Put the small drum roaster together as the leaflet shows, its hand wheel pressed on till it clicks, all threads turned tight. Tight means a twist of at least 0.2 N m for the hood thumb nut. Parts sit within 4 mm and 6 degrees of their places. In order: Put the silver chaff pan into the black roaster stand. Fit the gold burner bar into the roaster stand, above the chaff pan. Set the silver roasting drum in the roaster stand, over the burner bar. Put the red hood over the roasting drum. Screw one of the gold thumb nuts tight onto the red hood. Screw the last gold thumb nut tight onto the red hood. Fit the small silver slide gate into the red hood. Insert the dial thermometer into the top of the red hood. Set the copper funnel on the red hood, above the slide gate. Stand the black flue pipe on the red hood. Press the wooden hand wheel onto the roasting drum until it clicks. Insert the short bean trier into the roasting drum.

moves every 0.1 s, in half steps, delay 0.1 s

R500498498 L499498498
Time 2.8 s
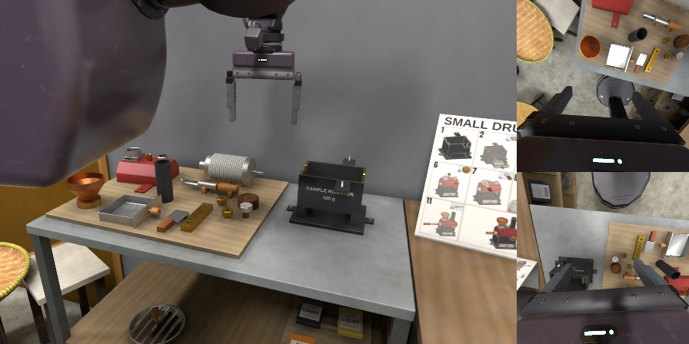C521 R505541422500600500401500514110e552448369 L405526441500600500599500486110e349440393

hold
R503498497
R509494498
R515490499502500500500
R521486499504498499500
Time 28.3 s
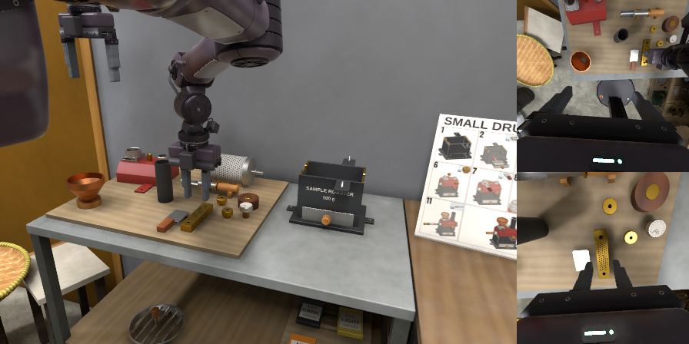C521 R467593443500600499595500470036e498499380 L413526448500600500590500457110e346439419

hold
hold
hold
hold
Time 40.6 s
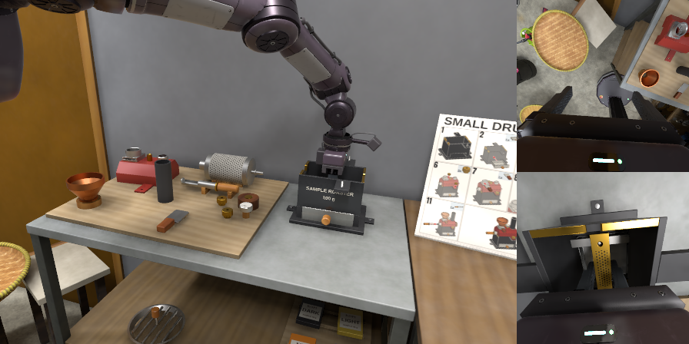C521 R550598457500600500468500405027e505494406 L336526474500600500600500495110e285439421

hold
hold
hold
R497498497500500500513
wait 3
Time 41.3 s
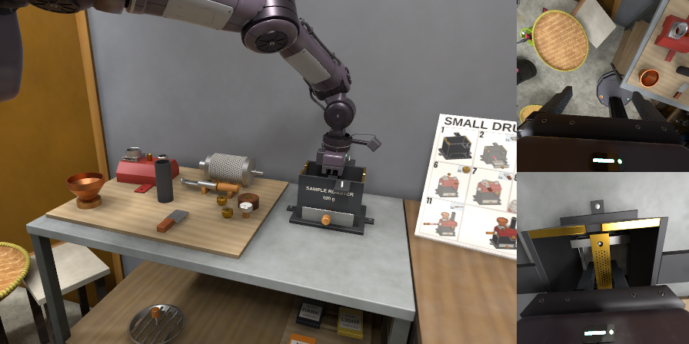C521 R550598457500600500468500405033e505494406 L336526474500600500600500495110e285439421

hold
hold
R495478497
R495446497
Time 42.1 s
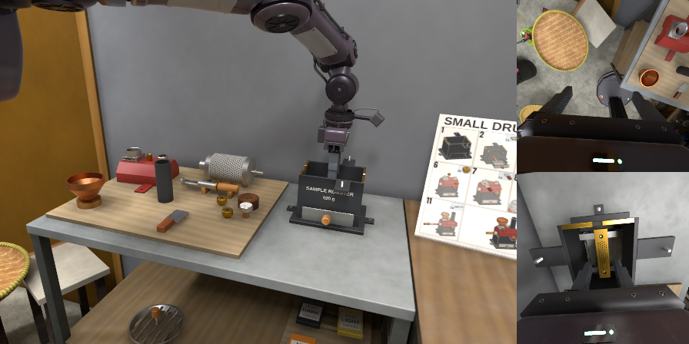C521 R550581457500600501468500405040e509487400 L336526474500600500600500495110e285439421

R425452548500500500540
R408466559498502500540
R398478567498502500540
R396488568500500502533e473488555
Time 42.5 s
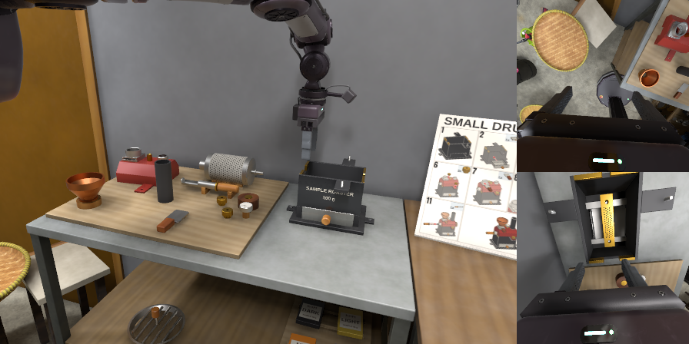C521 R532572469500600500468500405075e509483400 L336526474500600500600500495110e285439421

R396494566e467486562
R398496569e461486569
R398504567e453496571
R401512565e446506574
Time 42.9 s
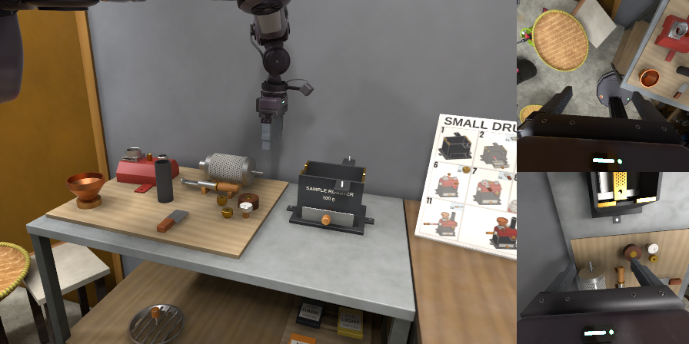C521 R510571485499600500468500405101e503480412 L336526474500600500600500495110e285439421

R403526564
R405540562
R418542553500500498500
R433536542
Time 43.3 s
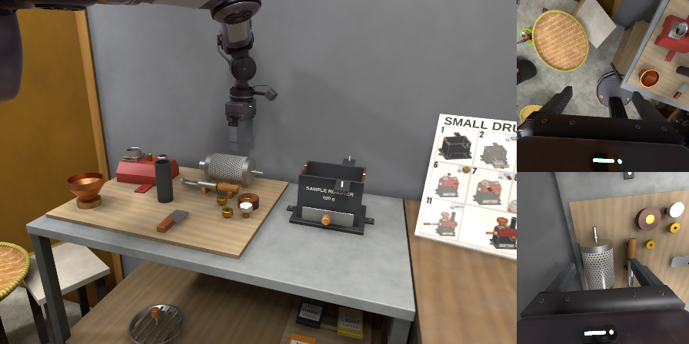C521 R487580501500600499468499405101e485485431 L336526474500600500600500495110e285439421

R455522526
R480508508
hold
hold
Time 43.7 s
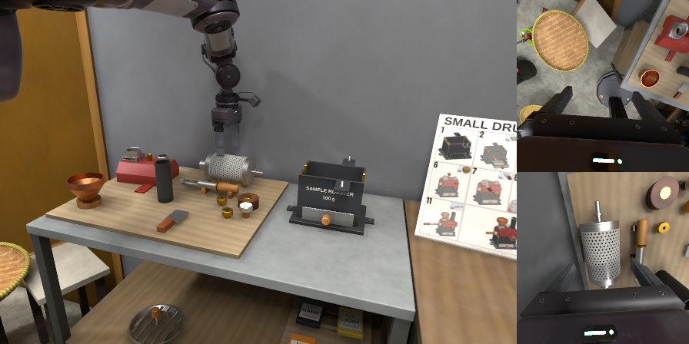C521 R481583505500600500468500405101e479487435 L336526474500600500600500495110e285439421

hold
hold
R499520498
R500540500
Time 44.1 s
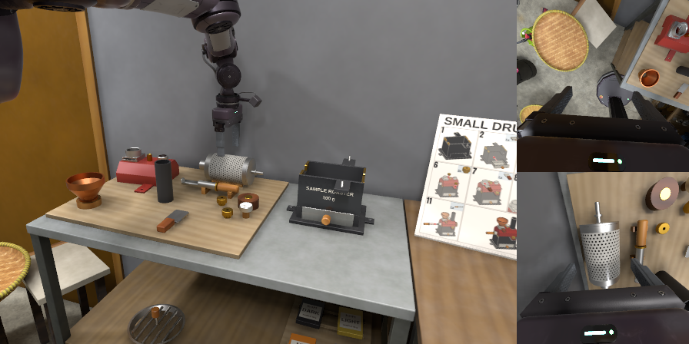C521 R481583505500600500468500405101e479487434 L336526474500600500600500495110e285439421

R500546498
R499544496
R499536494502500500500
R499524496
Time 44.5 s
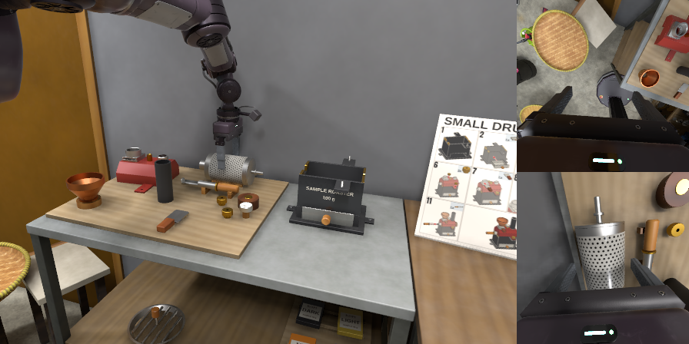C521 R481594505500600500468500405101e474494436 L336526474500600500600500495110e285439421

R499510496
R497502493
hold
R499498496500500500460
R499498496500500500460
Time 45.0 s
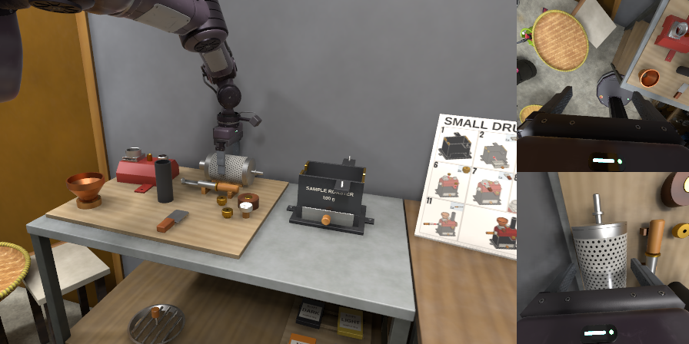C521 R481597505500600500468500405101e473496437 L336526474500600500600500495110e285439421

R497498493500500500460
R497496493
R499496496500500500460
R499496496500500500460
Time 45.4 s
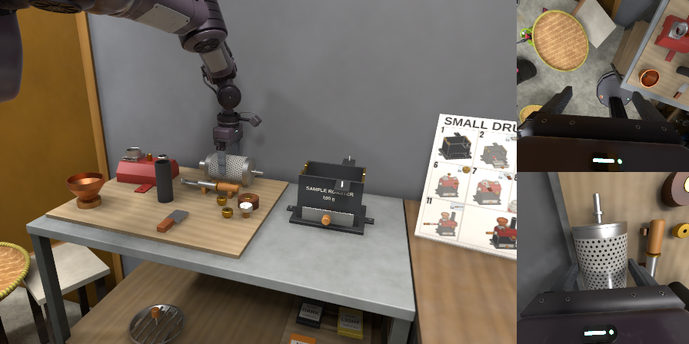C521 R481597505500600500468500405084e473496437 L336526474500600500600500495110e285439421

R497496493500500500490
R497496493500500500490
R499496494500500500490
hold
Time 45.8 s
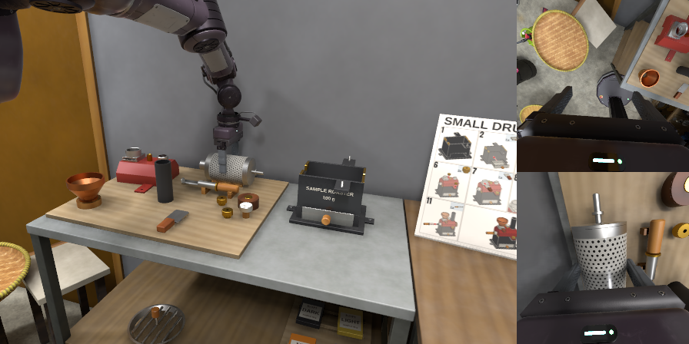C521 R481597505500600500468500405083e473496437 L336526474500600500600500495110e285439421

hold
hold
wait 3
R498496491
R498494491
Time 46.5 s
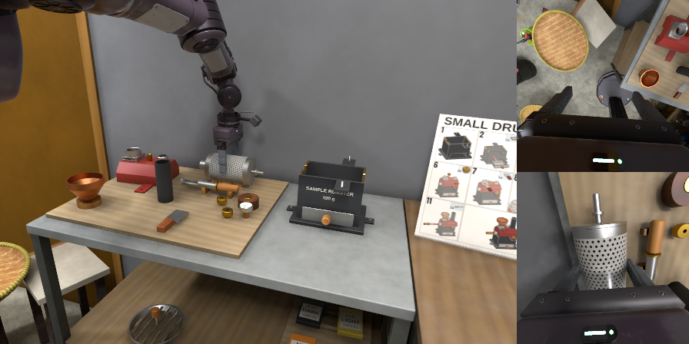C521 R481597505500600500468500405082e472496437 L336526474500600500600500495110e285439421

hold
hold
hold
R502466492
R508434485
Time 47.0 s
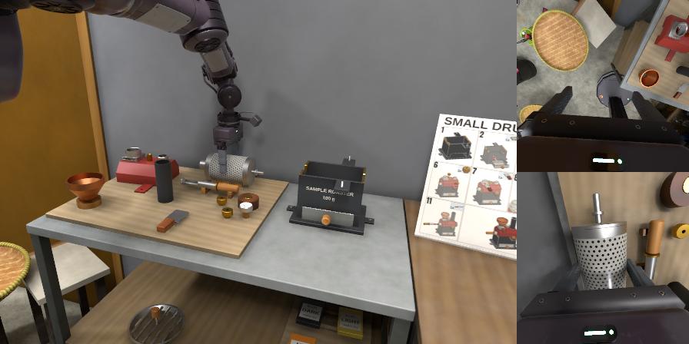C521 R481597505500600500468500405082e473496436 L336526474500600500600500495110e285439421

R529414472
R549412458
R561410450e559446458
R563412449e551446456
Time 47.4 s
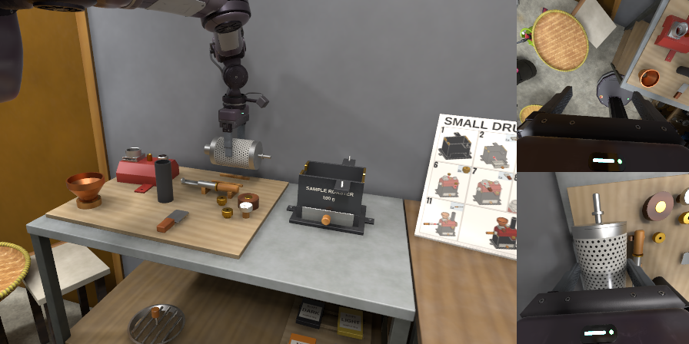C521 R488580500500600500468500405082e487486429 L336526474500600500600500495110e284439421

R568420448e543452455
R573432443e540460450
R582458437
R590482433
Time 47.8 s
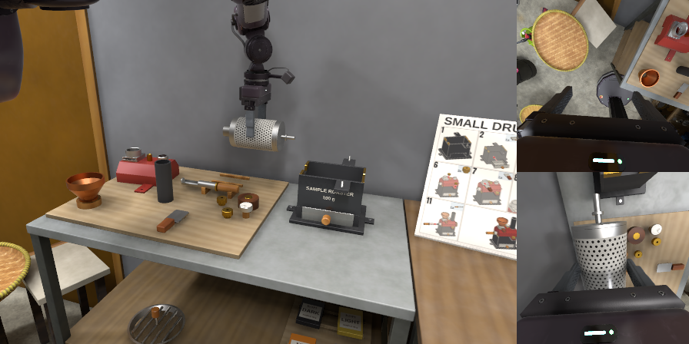C521 R504563489500600500468500405082e499475417 L336526474500600500600500495110e285439421

R592494429
R592496429
R592496429
R590494431
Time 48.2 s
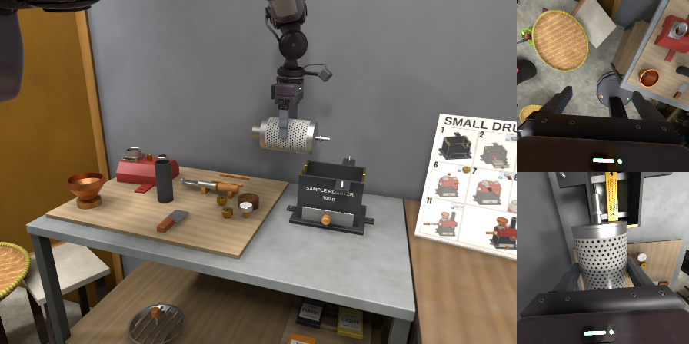C521 R525562474499600500468500405082e507475404 L336526474500600500600500495110e285439421

R590494433
R582500437
R556518455500498498500
R526532477
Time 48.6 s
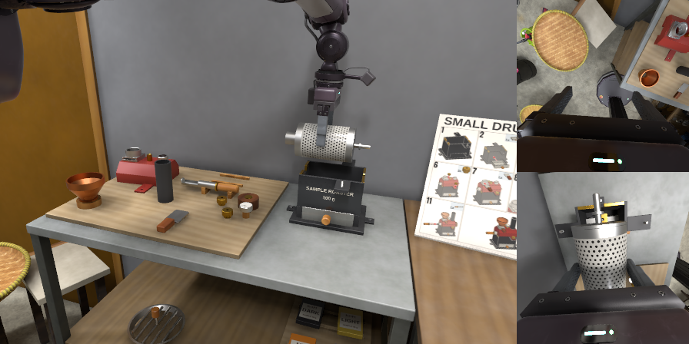C521 R545562459499600500468500405082e511476396 L336526474500600500600500495110e285439421

R506522491
R499504498
hold
hold
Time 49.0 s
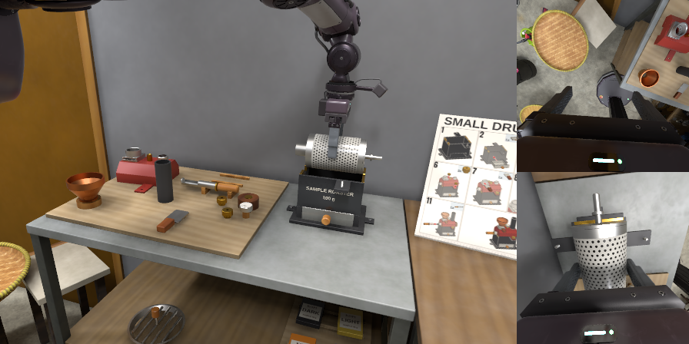C521 R549567457500600500469500405082e511478396 L336526474500600500600500495110e285439421

hold
hold
R496496499
R494496501
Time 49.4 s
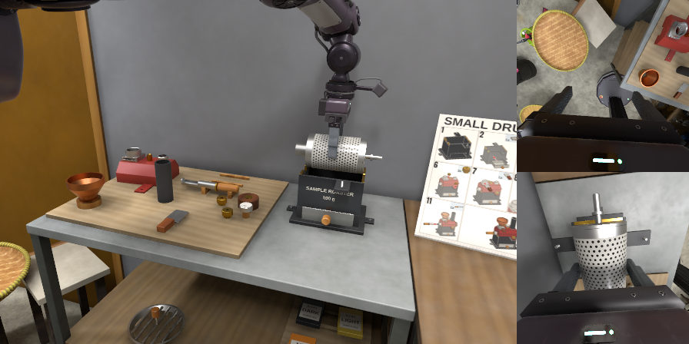C521 R549567457500600500469500405082e511478396 L336526474500600500600500495110e285439421

R494496501
hold
hold
hold
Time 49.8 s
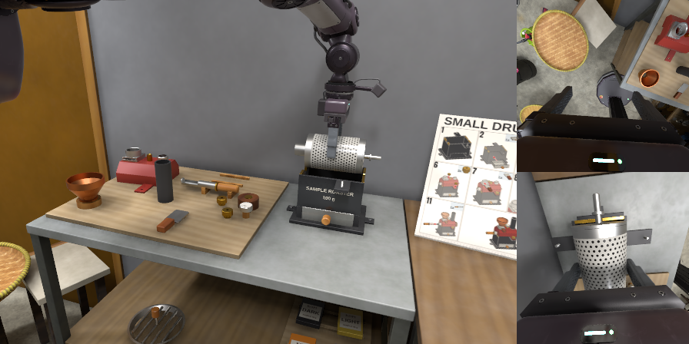C521 R549567457500600500469500405082e511478396 L336526474500600500600500495110e285439421

R499496496
R500500498499500498500
R499502498497500495500
R497504497
R497506497
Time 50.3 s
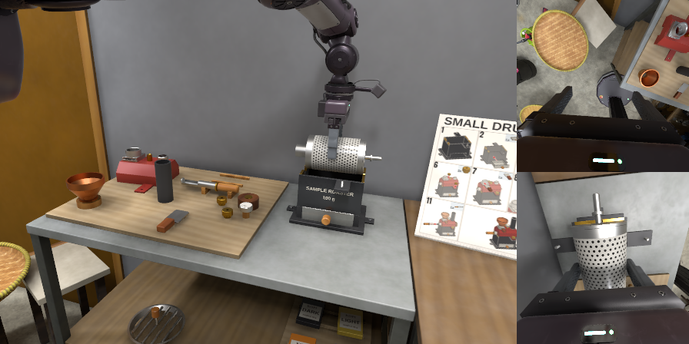C521 R549568457502600499469499405082e510478397 L336526474500600500600500495110e285439421

R497506497
R497504497
R497506497
R499508498
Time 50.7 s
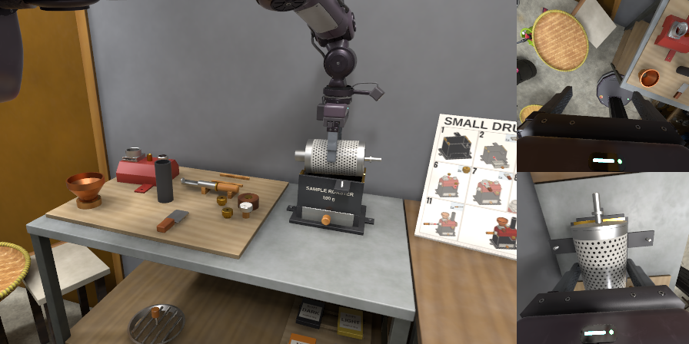C521 R549570457502600499469499405082e510479397 L336526474500600500600500495110e285439421

R499508496
R497506495
R497506495
R497504497
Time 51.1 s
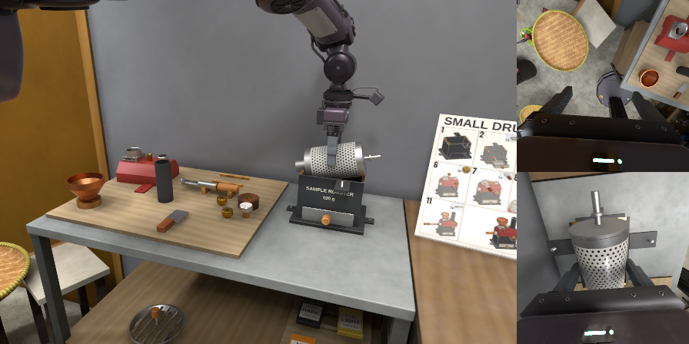C521 R549573457502600499469499405082e510480398 L336526474500600500600500495110e285439421

R497496497
hold
hold
hold
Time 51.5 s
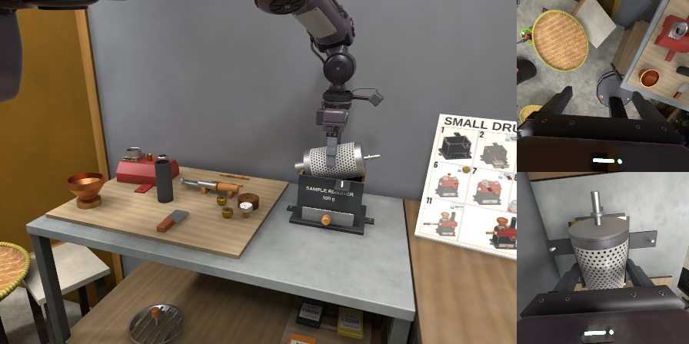C521 R549573457502600499469499405082e510480398 L336526474500600500600500495110e285439421

hold
hold
hold
R499490498
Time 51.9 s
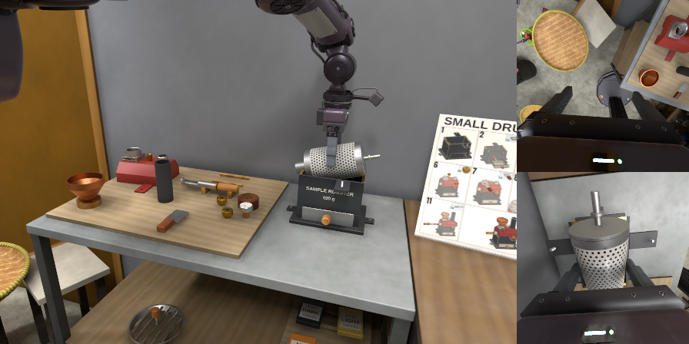C521 R549573457502600499469499405082e510480398 L336526474500600500600500495110e285439421

R499484498
R497476497503500507500
R495472497505500514500
R494474499508500518500
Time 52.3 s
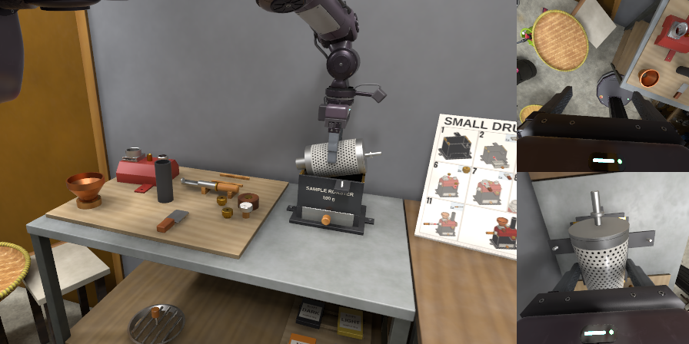C521 R549570457498600500469499405082e510479398 L336526474500600500600500495110e285439421

R497476497508500520500
R497484495506500520500
R495492497506500520500
R494496499507500516500e477514546
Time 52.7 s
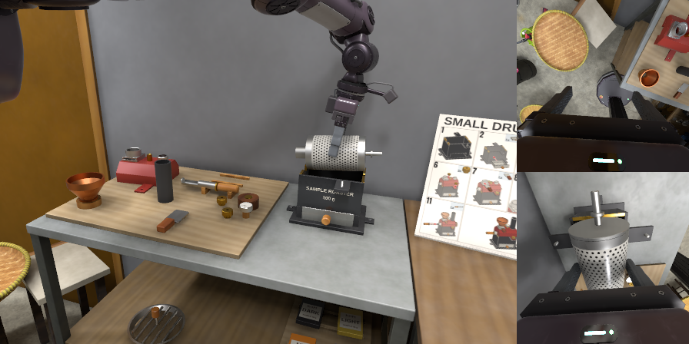C521 R549566457482598505469499405082e508480403 L336526474500600500600500495110e285439421

R496496499504500509500
hold
R495494495502500500500
hold
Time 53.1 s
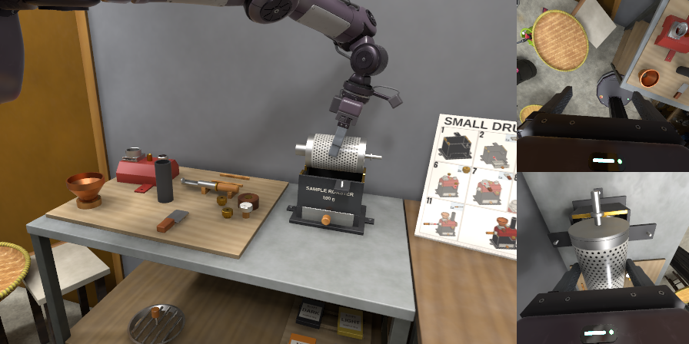C521 R549566458476597507469500405082e504482410 L336526474500600500600500495110e285439421

hold
hold
hold
R491496496
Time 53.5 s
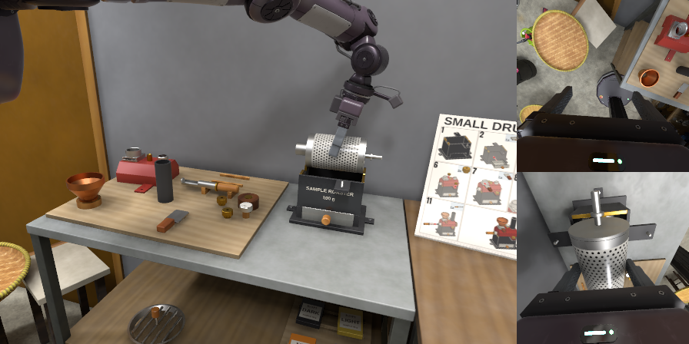C521 R549566458476597508469500405082e505482409 L336526474500600500600500495110e285439421

R491496494
hold
hold
hold
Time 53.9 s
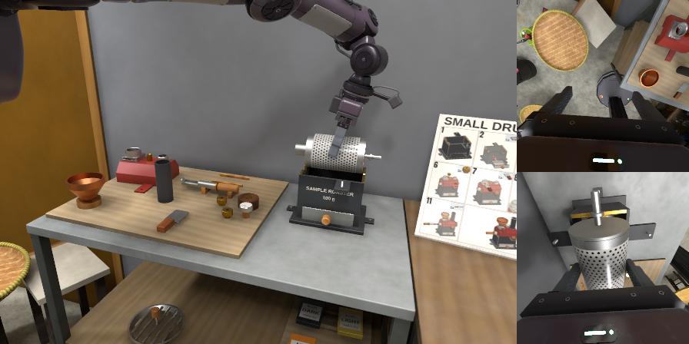C521 R549566457476597508469500405082e505482408 L336526474500600500600500495110e285439421

hold
R493498496
R493500496500500502500
R493502494
R495504497
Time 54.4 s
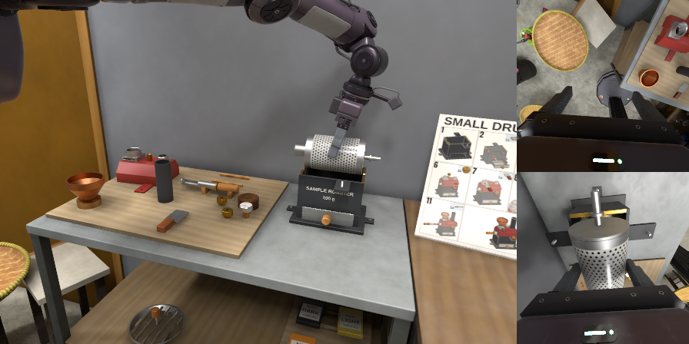C521 R549567457475597508469499405082e505483409 L336526474500600500600500495110e285439421

R495506495
R495506495
R493506496
R493504496
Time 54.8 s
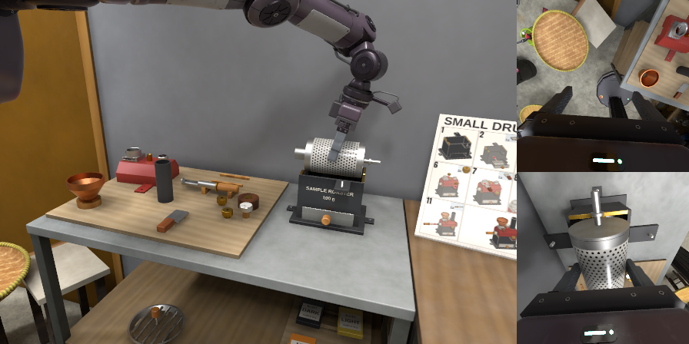C521 R549569457475597508469499405082e504484410 L336526474500600500600500495110e285439421

R495504495
R495506495
R495506497
R495504497
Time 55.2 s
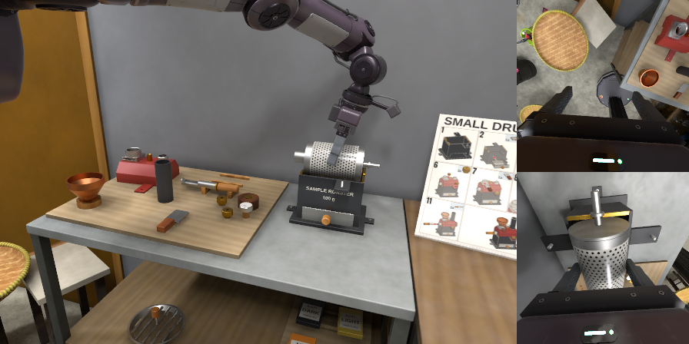C521 R549572457475597508469499405082e504485410 L336526474500600500600500495110e285439421

R495504495
R495506495
R495506495
R495504497
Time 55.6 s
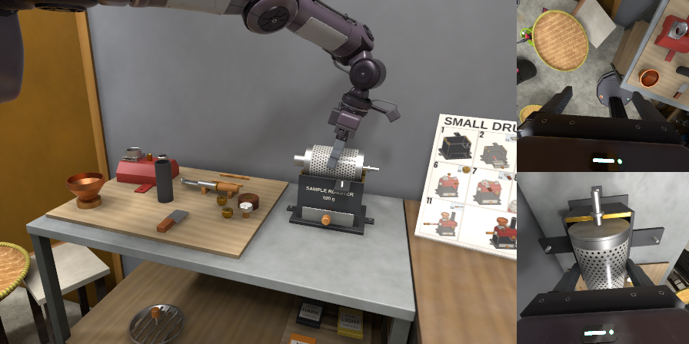C521 R549574457475597508469499405082e504486410 L336526474500600500600500495110e285439421

R495504497
R495506495
R493506494
R493506496
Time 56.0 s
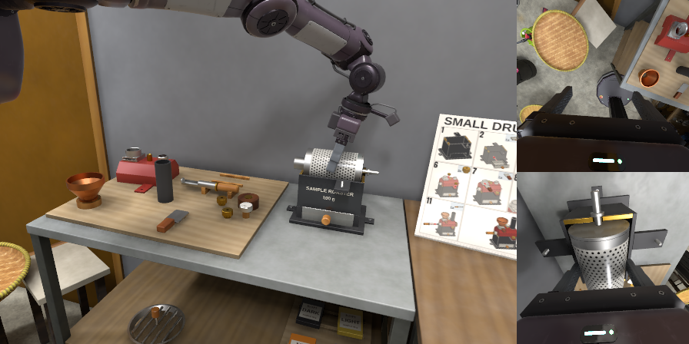C521 R549576457475597508469500405082e504488410 L336526474500600500600500495110e285439421

R495506495
R495504495
R495502497
hold
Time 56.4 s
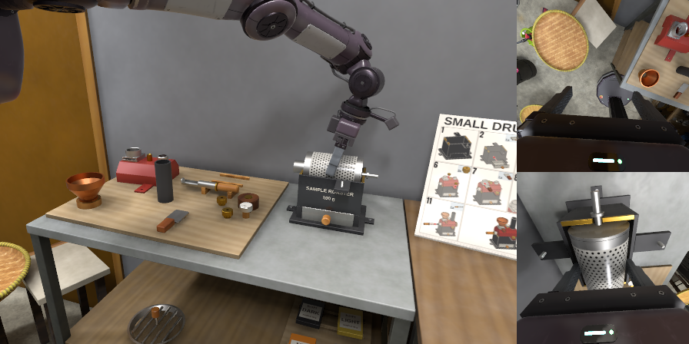C521 R549578457475597508469500405082e503489410 L336526474500600500600500495110e285439421

hold
hold
R497496497
hold
hold
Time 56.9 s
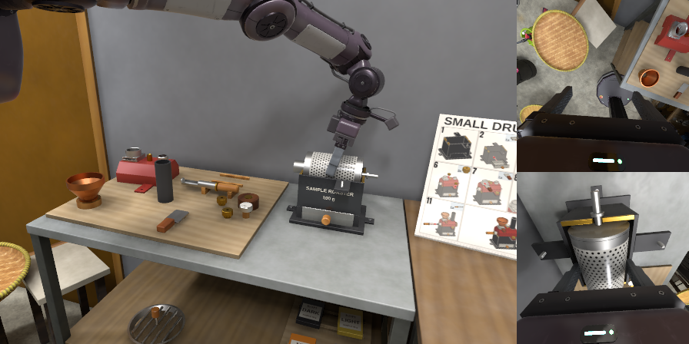C521 R549578457475597508469499405082e503489411 L336526474500600500600500495110e285439421

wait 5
R495496495500500500514
hold
hold
R495496497
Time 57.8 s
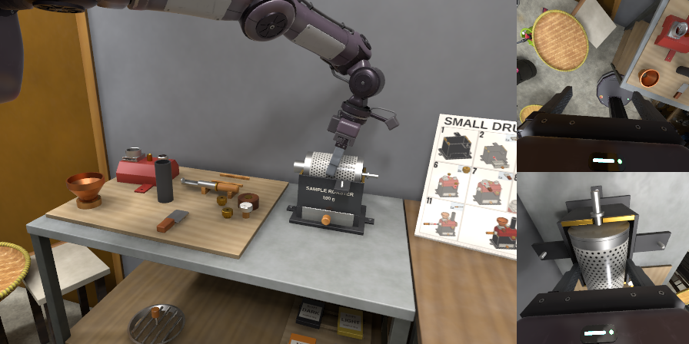C521 R549578457475597507469499405082e503489411 L336526474500600500600500495110e285439421

hold
hold
R495492497
R495466497
R488444499500498498500
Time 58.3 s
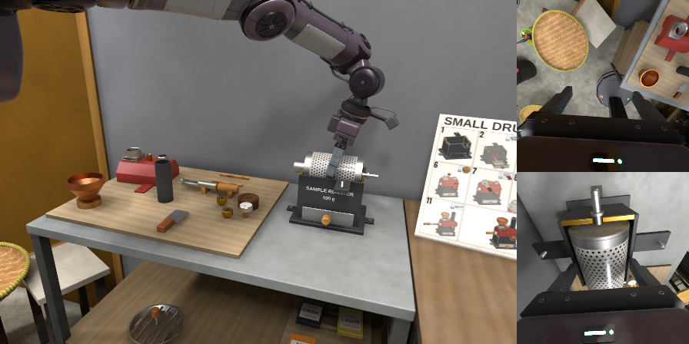C521 R549578457475597507469499405096e503489411 L336526474500600500600500495110e285439421

R461442507500490498500
R434448518503480497460e534452442
R409462528506470493460e529462437
R393478535506464491460
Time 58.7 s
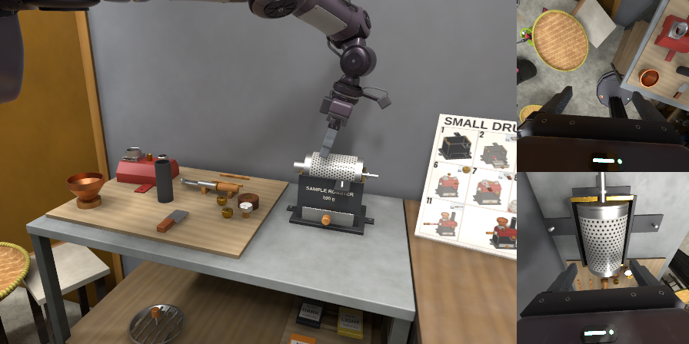C521 R542566460476597507477501403096e508479402 L336526474500600500600500495110e285439421

R390484542506462491500
R390488542506462493500
R390488542506462493460
R392490541506462493460
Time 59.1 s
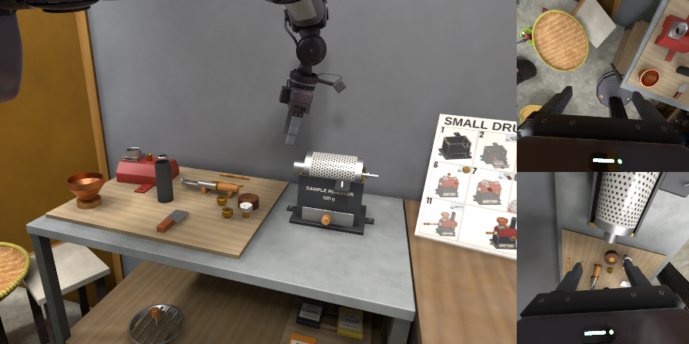C521 R519562469481598505505506400069e511477396 L336526474500600500600500495110e285439421

R392492539506462493500e483484539
R392496539506462493500
R392496541503464495500
R390498540503462495500
